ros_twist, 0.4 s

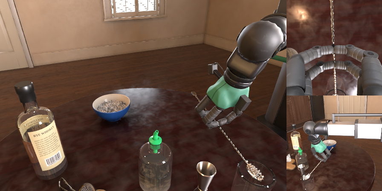R 688 182 128, -2 -32 -95, -100 5 0, 0, tips 18 -8 130, 18 7 130, -18 7 130, -18 -7 130. Camera 1035 507 444, -34 -81 -47, -92 40 -2

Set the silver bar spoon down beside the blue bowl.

twist: {linear: {x: 0.002, y: 0.026, z: 0.046}, angular: {x: -0.44, y: 0.03, z: 0.00}}
gripper: {position: 0.000}
thumb: {thumb_x: 0.000, thumb_y: 0.000, thumb_z: 0.000}
index: {index_x: 0.000, index_y: 0.000, index_z: 0.000}
middle: {middle_x: 0.000, middle_y: 0.000, middle_z: 0.000}
ring: {ring_x: 0.000, ring_y: 0.000, ring_z: 0.000}
